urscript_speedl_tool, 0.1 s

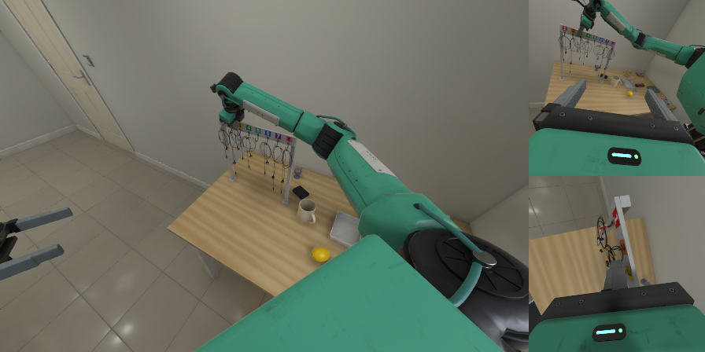R -131 378 707, -10 89 44, 53 -33 79, 0. L -401 316 174, 79 15 59, 61 -18 -77, 110. Base. Head -29 44. Camera 781, 0 69 72, 100 0 0

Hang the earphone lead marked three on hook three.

speedl(in_tool([-0.012, -0.018, 0.052, 0.00, 0.00, 0.00]), a=5) # right
rq_move(255) # right
speedl(in_tool([0.000, 0.000, 0.000, 0.00, 0.00, 0.00]), a=5) # left
rq_move(0) # left
set_base([0.000, 0.000, 0.00])
set_head([0.00, 0.00])
